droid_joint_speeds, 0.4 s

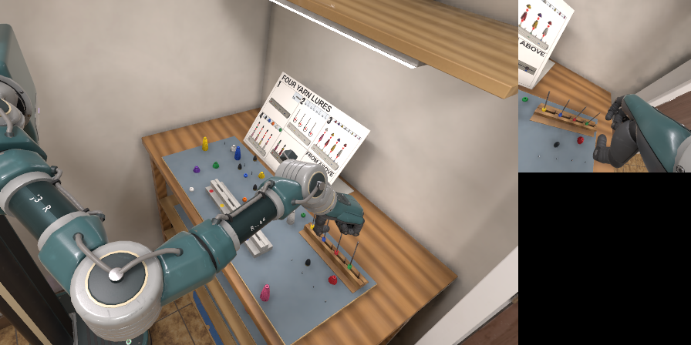R joints 63 65 -62 87 54 -56 33, 642 -395 194, 10 -6 -99, 98 -14 11, 17, tips 17 25 107, 17 69 108, 6 44 74, -10 40 66, -21 39 60. Torso joints 735. Camera 239 -706 750, 39 65 -66, 89 -44 10

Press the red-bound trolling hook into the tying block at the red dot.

[0.04, -0.29, -0.09, -0.18, -0.28, 0.01, 0.11, 0.83, 0.000, 0.000, 0.000, 0.000, 0.000, 0.000, 0.000, 0.000, 0.000, 0.000, 0.000, 0.000, 0.000, 0.000, 0.000, 0.006]
